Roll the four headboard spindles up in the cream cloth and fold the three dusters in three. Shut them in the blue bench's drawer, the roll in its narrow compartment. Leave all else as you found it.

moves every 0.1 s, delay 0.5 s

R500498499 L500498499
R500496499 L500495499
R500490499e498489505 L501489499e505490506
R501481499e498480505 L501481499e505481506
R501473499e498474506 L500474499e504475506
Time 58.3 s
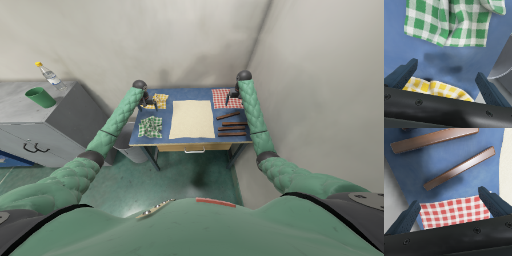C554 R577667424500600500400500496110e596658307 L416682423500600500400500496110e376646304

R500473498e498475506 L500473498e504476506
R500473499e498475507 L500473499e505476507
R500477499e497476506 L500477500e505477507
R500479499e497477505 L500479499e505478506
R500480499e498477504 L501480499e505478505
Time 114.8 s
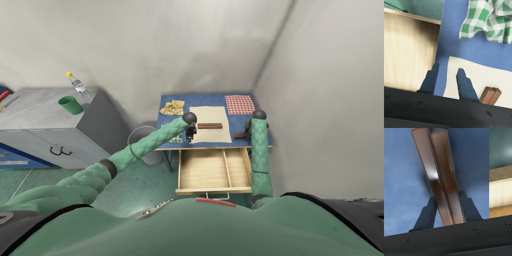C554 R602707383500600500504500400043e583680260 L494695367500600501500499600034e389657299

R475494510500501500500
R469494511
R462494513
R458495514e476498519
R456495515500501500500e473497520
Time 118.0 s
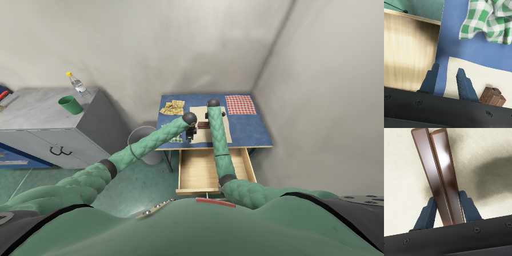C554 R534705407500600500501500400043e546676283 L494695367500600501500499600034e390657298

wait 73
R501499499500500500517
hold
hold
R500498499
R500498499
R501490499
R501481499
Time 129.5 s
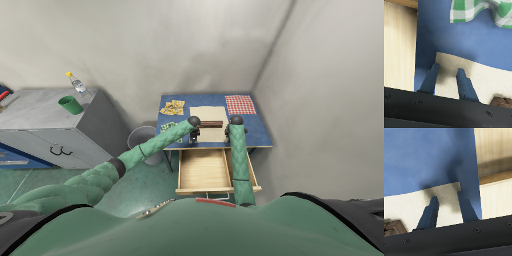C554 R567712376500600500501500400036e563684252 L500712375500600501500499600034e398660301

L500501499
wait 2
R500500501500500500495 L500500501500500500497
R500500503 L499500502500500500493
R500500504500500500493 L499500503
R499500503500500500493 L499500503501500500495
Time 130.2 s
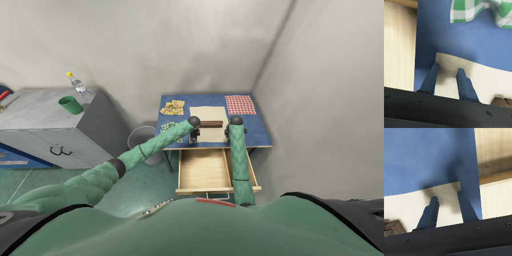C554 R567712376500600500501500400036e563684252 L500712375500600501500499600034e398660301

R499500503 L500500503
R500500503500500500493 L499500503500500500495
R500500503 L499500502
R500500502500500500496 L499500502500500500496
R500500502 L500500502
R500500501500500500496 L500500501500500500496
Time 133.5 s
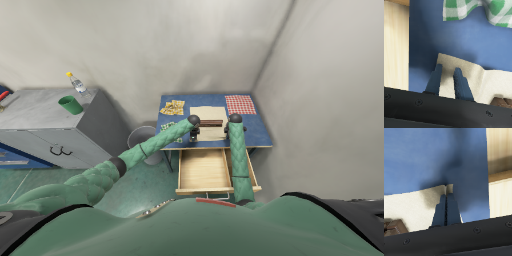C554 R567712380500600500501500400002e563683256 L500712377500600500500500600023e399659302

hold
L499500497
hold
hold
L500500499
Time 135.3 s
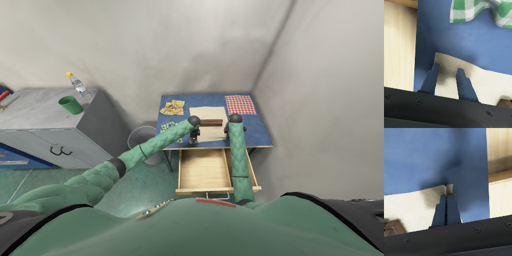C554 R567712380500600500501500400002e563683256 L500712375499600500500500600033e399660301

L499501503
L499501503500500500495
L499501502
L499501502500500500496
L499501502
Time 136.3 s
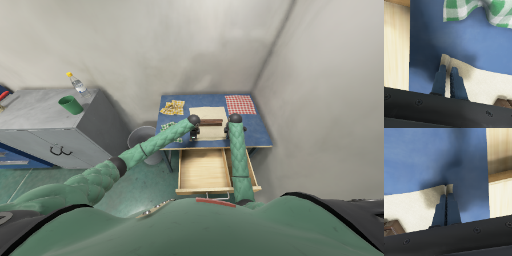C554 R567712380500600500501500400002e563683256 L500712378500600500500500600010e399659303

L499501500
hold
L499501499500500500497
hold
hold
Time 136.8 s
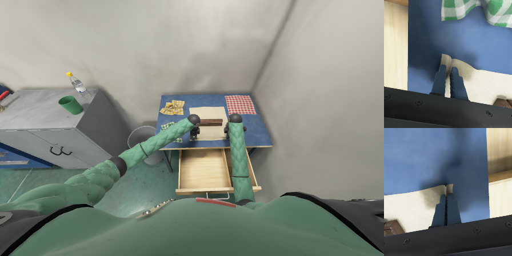C554 R567712380500600500501500400002e563683256 L500712378500600499500501600006e399659303

hold
hold
hold
hold
R500493500502500500500 L499494501503500500500
R500486502504500500500 L500486503505500500500
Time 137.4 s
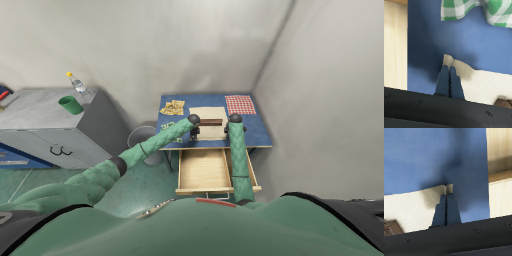C554 R567712380500600500501500400002e563683256 L500712378500600499500501600002e399659303

R500480504505500500500 L500480505506500500500
R500478506505500501500e497499508 L500477506505500501500
R500474510506500501500e496498512 L500474510506500501500
R499471514507500500500 L500471515507500500500
R499471519507500500500 L499471519507500500500
R499472522506500500500 L499472522507500500500
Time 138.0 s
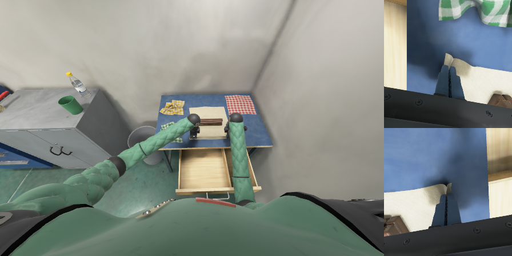C554 R567709380500600503501503400002e563683255 L500709379500600504500496600002e398658303

R500476522 L500476522504500500500
R500480521e498494531 L500480521
R500483521 L499483521499500500500
R499485522499500500500 L499485522498500500500
R499488523 L499488523
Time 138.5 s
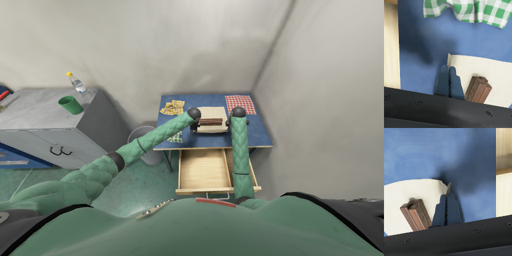C554 R567695388499599515501515401002e563682259 L500695387499599515500485599002e397655307

R499492525498500500500 L499492525499500500500
R499496528496500500500 L499497528497500500500
R499500530494500500500e497484542 L500500530494500500500
R500504530494500500500e496483541 L499504530493500499500
R499506530494500499500 L499506530493500499500
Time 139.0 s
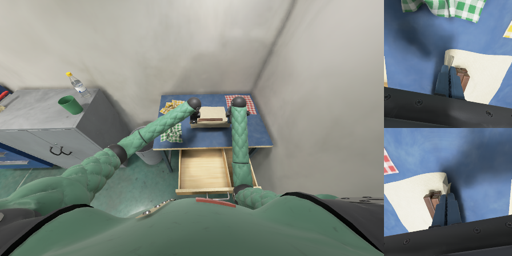C554 R567686400499599515501515401002e563680273 L500686399499599515500485599002e400650315

R499509526493500499500 L499510526493500500500
R499512522492500499500 L499512522492500500500
R499516518491500500500 L499516517491500499500
R499518514491500500500 L499518514492500499500
R499518510492500499500 L499519511493500500500
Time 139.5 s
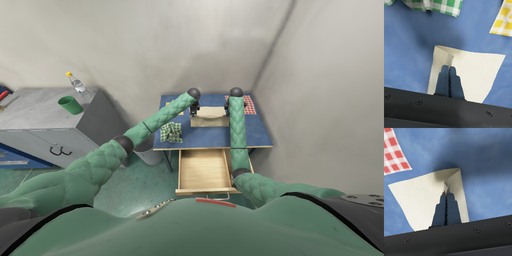C554 R567687415499600505501505400002e563673290 L500687414500600506500494600002e407644324

R499516508493500499500 L499517508493500500500
R499515505494500500500 L499515505493500500500
R499513503494500500500 L499514502494500499500
R499509500 L498508500
L499501499499500500500
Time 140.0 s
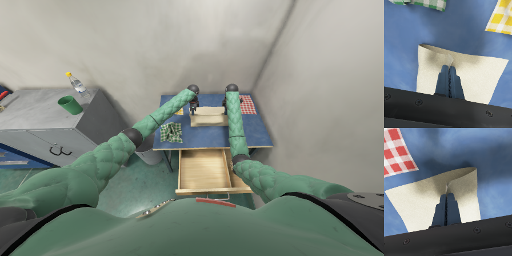C555 R566696426500599489501489401002e563665305 L500696425500599490500510599002e419639331

hold
hold
hold
L499499499
hold
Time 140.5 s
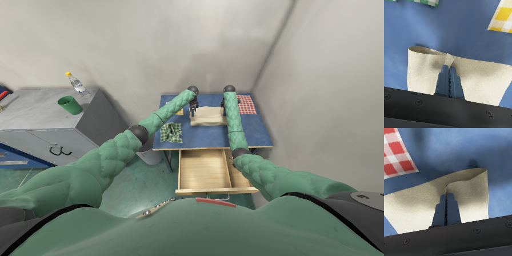C555 R566704428500598479501479402002e563660312 L500704427501598480500520598002e427636334

R500501501 L499502501
R499507503 L499507503
R499508504500500500513 L499507504500500500513
L498503502
R499499501500500499528 L499499501500500500528
R499498500
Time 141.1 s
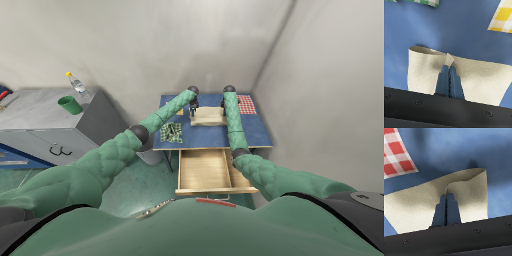C555 R566704428501598480501480402002e563661312 L500704427501598480500520598002e427636334

R499497503501500500505 L499497503502500500503
R499496508503500500500 L499496508504500500500
R499494515504500500503e495487517 L499495514504500500503
R499494521505500500500 L499495519504500500500
R498496527506500501500 L499496523506500500500
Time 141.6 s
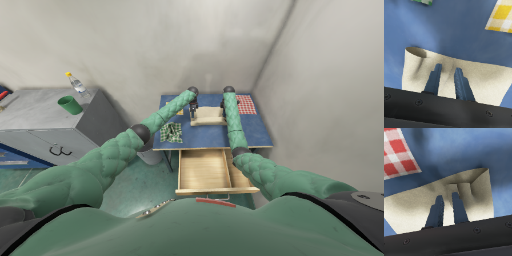C555 R566707430501598479501479402028e563659314 L500707429500598479500521598030e429635335

R499499530508500500500 L499498526508500500500
R499500531510500500500 L499500528509500500500
R498501531510500500500 L499501529510500501500
R498504527508500501500 L499504523508500501500
R499508520 L498508518
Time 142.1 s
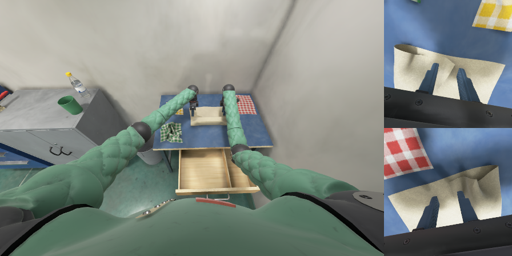C555 R566705437501599484501484401036e562657318 L500706435500599485500515599036e431633337

R499508511 L498509510
R499503504
L499498499
hold
L499497498
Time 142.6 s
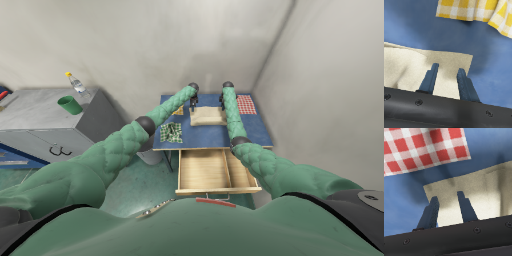C555 R566707453500600498501498400036e562650326 L500707450499600499500501600036e438627341

hold
R499499499
R499503499 L499502498
R499506500 L499505498
R499505500501500499500 L499505498
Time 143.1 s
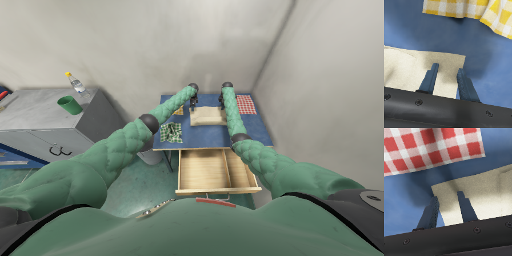C555 R566710456499600500501500400036e562648328 L500710453499600500500500600036e442625342

R499502499 L499502498501500499500
R499501498
R499501498500500500495 L498500498500500500495
L499500498
R500501498500500500493 L499500497500500500494
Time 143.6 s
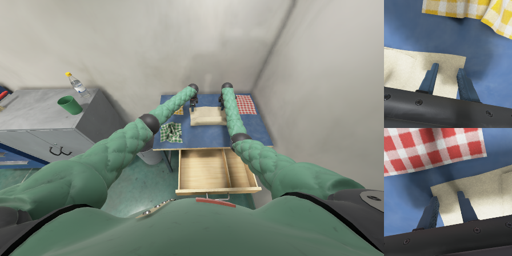C555 R566712456499600500501500400036e562647329 L500712453499600500500500600036e443625342

R500501496500500500494 L499500496
R499501495500500500493 L499500495500499500495
R499501495500500500495 L499500494
R499501494500500500493 L499500494500500500495
R500501494 L499500494
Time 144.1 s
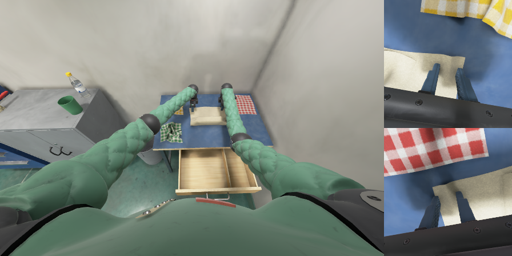C555 R566712457500600500501500400031e562647329 L500712453500600500500500600031e443625343

R500501494500500500495 L499500493500500500495
R500501494 L499500493
R499501494500500500497 L498500494500500500497
R499501495
R499501496 L498500497
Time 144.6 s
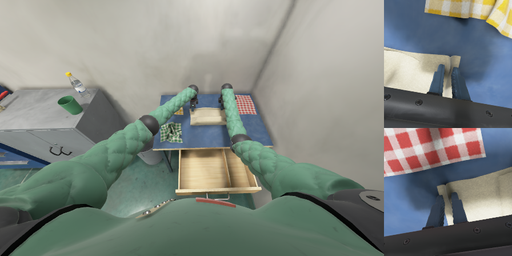C555 R566712455500600501501501400015e562649327 L500712452500600501499499600015e442626342

hold
R500501497499500500497 L499500497500500500497
hold
R500501498500500500500 L498500498
hold
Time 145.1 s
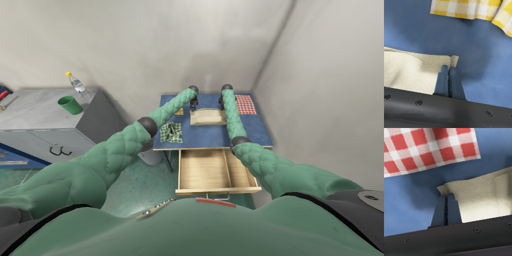C555 R566712454500600501501501400003e562650325 L500712450500600501500499600004e439628341

hold
hold
hold
R499486495503500500500 L498486497503500500500
R500471492507500500500e497509490 L498471495507500500500
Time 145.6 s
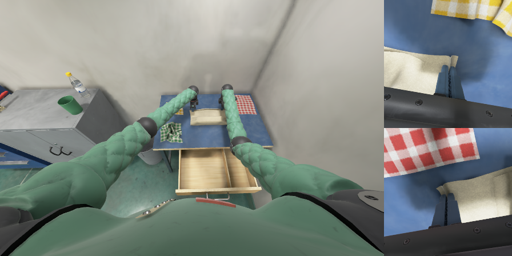C555 R566712454500600501501501400002e563651325 L500712450500600501500499600002e439628340

R500465489509500500500 L499465491510500500500
R499468487510500501500 L499468487511500500500
R499472484511500501500 L499472484511500500500
R500475482511500500500 L500475482510500501500e478506492
R500477479511500500500 L500478480511500501500
R500478476512500501500 L500477477512500501500
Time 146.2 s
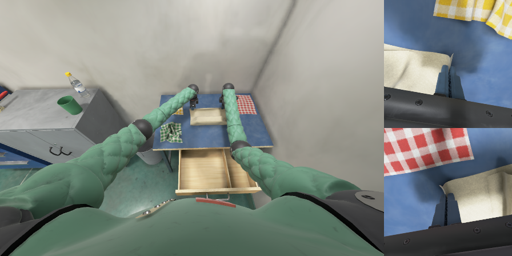C555 R566705451500600507501507400002e562654320 L500705448500600508500492600002e432631338

R500480473513500501500 L500481474512500500500
R500484470513500500500e497519462 L500484471513500500500
R500490470514500500500 L499491471514500500500
R500496471514500501500 L499496472514500501500
R500500472514500501500 L500500473514500501500
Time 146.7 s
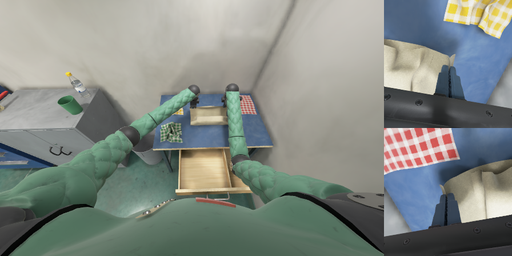C555 R566691443499596527501527404002e562665305 L500691440498596528500472596002e415636332

R500502473514500501500 L500501474514500501500
R501504476513500501500e496510461 L500504476512500501500
R501507478512500500500 L500508478511500500500
R500511481511500500500 L500511481511500500500
R500514483511500500500 L499514484511500501500
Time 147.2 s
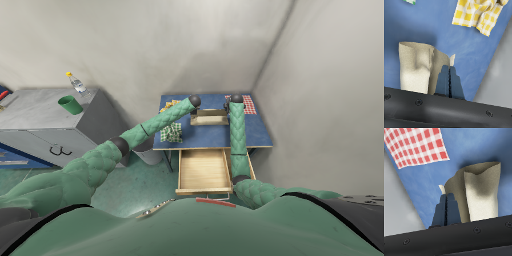C554 R566686428498586550500550413002e562676283 L500686426498586551500449586002e402644322

R500515485510500501500 L500515486510500501500
R500515487509500501500 L500515487509500500500
R500515489508500500500 L500515489509500500500
R500515490508500500500e496502482 L500515491508500500500
R500509494e495501491 L500509494505500500500
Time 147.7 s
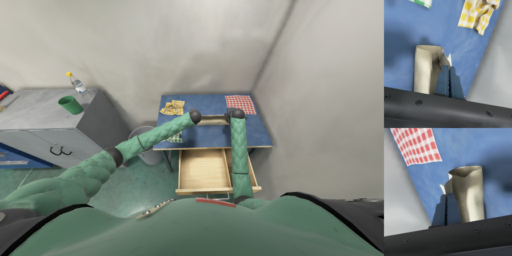C554 R567690417497573568500568426002e561682260 L500690415497573568501432573002e395651312

Re498500500
R500498499501501500500
R500499499
hold
hold
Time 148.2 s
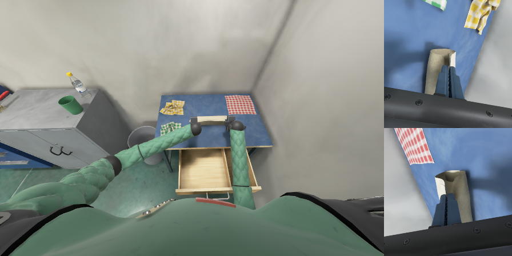C554 R567699412496563578499578437002e561684245 L501699410497562579501421562002e394656304

hold
hold
hold
hold
hold
hold
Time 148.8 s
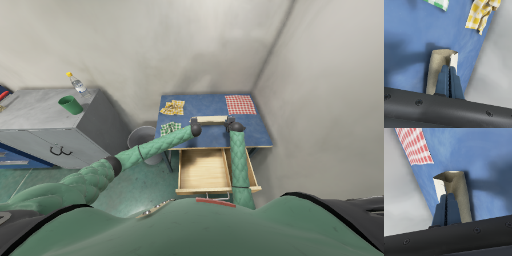C554 R567699412497562579499579438002e560684243 L501699410497561579501421561002e394657303

hold
hold
hold
hold
hold
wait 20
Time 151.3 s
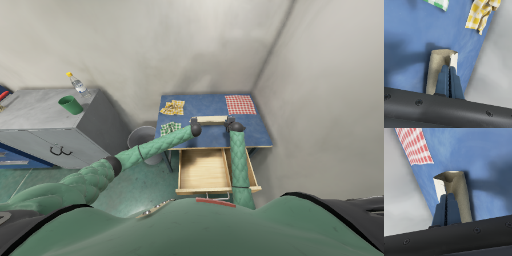C554 R567699412497562579499579438002e560684243 L501699410497561579501421561002e394657303

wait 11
R500502496503500500500 L500502496503500501500
R500506493505500500500 L500505493505500501500
R500505493506500500500 L500505493506500500500
R500502494506500500511 L500503494506500500511
R500501496 L500502495504500500500
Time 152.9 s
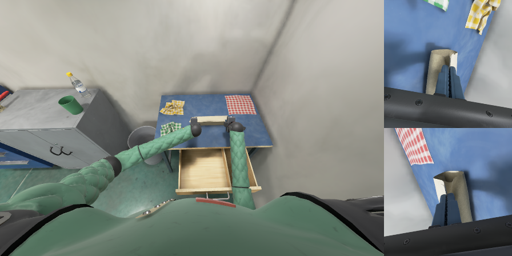C554 R567699412497562579499579438002e560684243 L501699410497561579501421561002e394657303

R500501498501500500524 L500500497502500500524
R500499499
R500499497500500500503 L500499498
R500500492 L500500492499500500500e499499502
R501500485499500500500 L500501486498500500504
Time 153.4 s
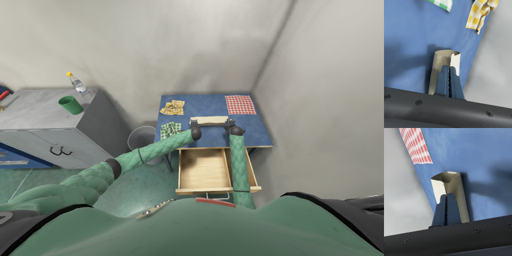C554 R567702409497556583499583444002e560684238 L501701408497555583502417555002e393659300

R501500482498500500500 L500500483498500500500
R500500483496500500512e499499493 L500500481497500500500
R498497488492500500500e496500505 L499498483492500499500
R497492493488500499510e495501517 L497495485487499499504
R495486496485499499500e495501525 L494490487485499499500
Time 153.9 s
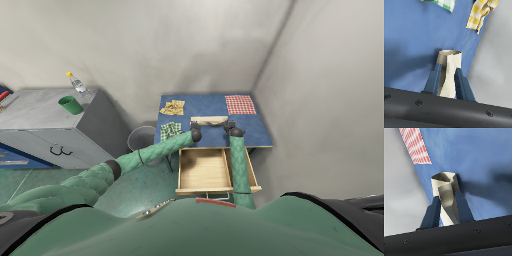C554 R567702408497555583499583445028e561684236 L501702406497554584502416554026e393659299

R493481496484499499510 L492486487484500500500
R491480495484500499500 L489484489484500500500
R490480495484500500513 L487485491484500499500
R488484498483500502500 L484487493484500499500
R486488501483499504513 L482489495484500499503
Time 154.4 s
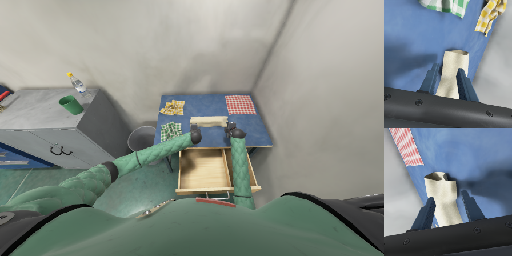C554 R566702401497564577499577436050e560684234 L500702398497564577501423564034e391659298

R482489507483499505500e489494547 L477489496484500499500
R479490512484499506514e486492550 L473490497484500499500
R476490516484499506500e485489554 L468491499484500500500
R477492517485499505500e487488551 L469492500485500500500
R486494510491499503500 L480495500491500499500
